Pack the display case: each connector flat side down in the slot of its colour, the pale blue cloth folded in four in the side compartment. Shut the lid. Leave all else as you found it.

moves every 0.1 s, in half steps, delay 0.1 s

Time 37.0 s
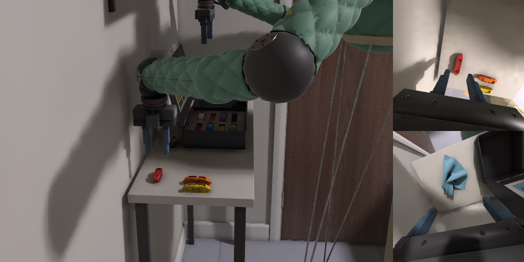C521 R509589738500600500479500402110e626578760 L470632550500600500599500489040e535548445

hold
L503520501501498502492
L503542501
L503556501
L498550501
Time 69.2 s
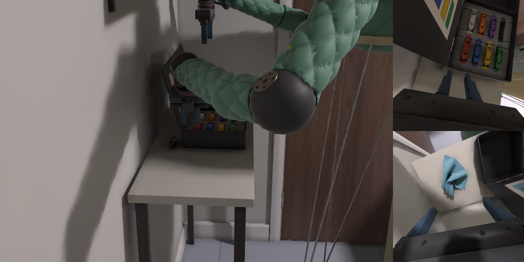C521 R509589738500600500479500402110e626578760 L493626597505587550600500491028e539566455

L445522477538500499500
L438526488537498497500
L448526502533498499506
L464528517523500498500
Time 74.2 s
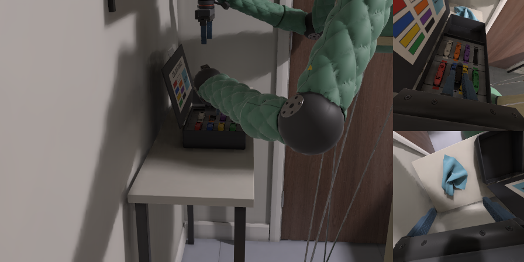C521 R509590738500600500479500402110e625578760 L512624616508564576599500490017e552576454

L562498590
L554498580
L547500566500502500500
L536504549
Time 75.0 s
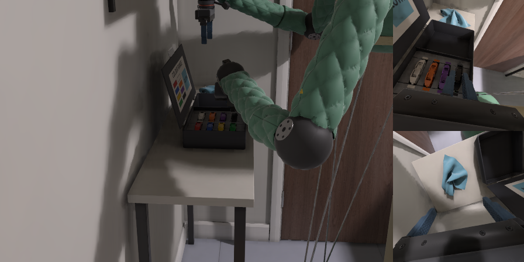C521 R509590738500600500479500402110e625578760 L529627641509564576599500488017e554594476

L506522506
L504514501
L504504499
L501500497
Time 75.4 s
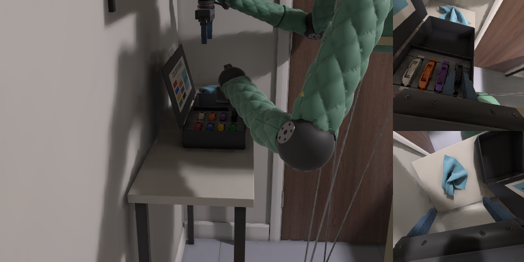C521 R509590738500600500479500402110e625578760 L530631642509564576599500488017e555596478

hold
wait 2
L501508496
L502520493
L502526493
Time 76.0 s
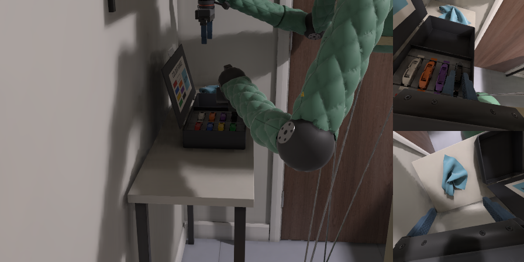C521 R509590738500600500479500402110e625578760 L530631642509564576599500488017e556596478

L501522497
L502512499
hold
L501500497
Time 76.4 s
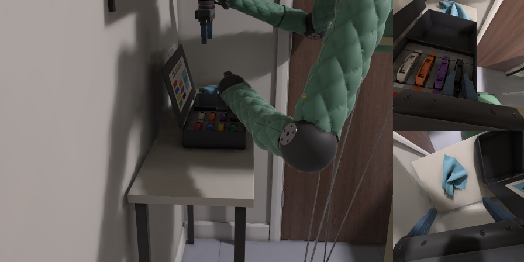C521 R509589738500600500479500402110e625578760 L530637642509564576599500488017e557597478

hold
L501500497500500500515
L501500497500500500511
hold
hold
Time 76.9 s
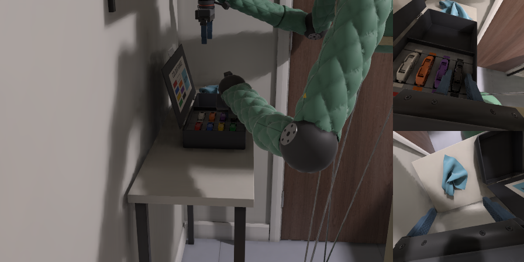C521 R509590738500600500479500402110e625578760 L530637642509564576599500488032e557597478

L501492497
L502472499
L503452501498502501500
L504448505491510505500e455486516
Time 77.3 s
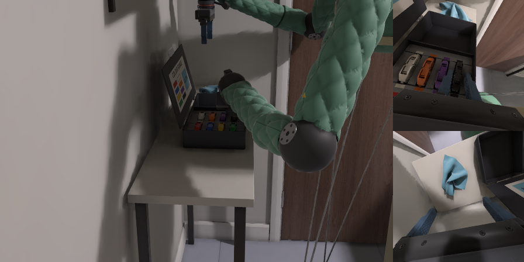C521 R509590738500600500479500402110e625578760 L530634642509564576599500488028e557597478

L505458509483518511500e434482530
L505472507478524514500
L505486502473526514500
L504492501473526514500
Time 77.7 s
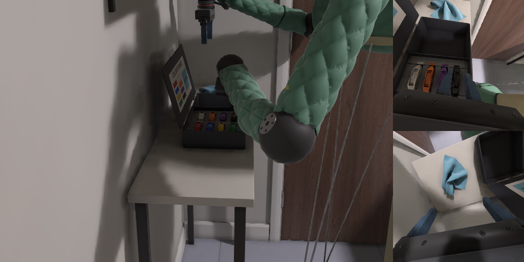C521 R509590739500600500479500402110e625579760 L531627643513574566597506475028e546594482

L505492502474526516500
L504492501474526516500
L505492502473526514500
L503492503473526514500
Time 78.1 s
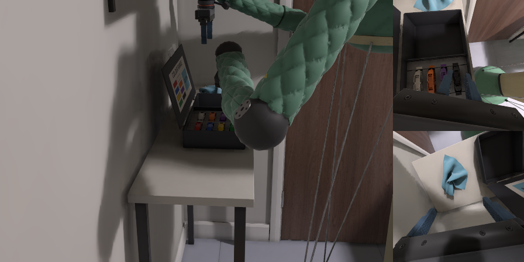C521 R509590738500600500479500402110e625579760 L531626644514586548589510456028e534589491

L503492503473526514504
L501492504474526516500
L501492504474526516500
L503492503473524514500
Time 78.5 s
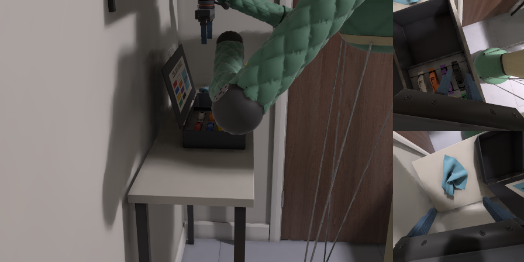C521 R509590739500600500479500402110e625579760 L532625645512594531580509441031e523585503

L503490503473526514500
L501490504474526516500
L501490502475524513500
L501490502481518511500
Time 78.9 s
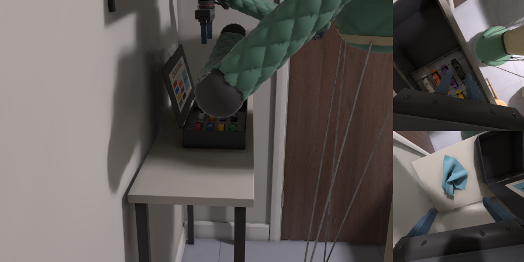C521 R509590739500600500479500402110e625579760 L532623647504599509565504424032e513579516

L500492500486514507505
L501496497
L501496497498502501497
hold
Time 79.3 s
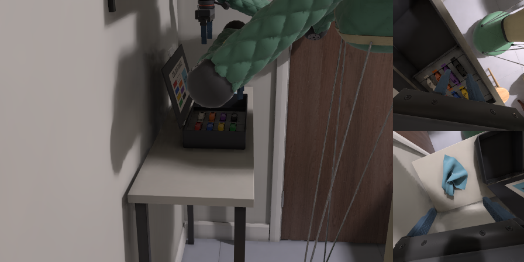C521 R509590739500600500479500402110e625579760 L531623647500600500559500419037e509575523

hold
hold
hold
hold
L499498498 B499500499
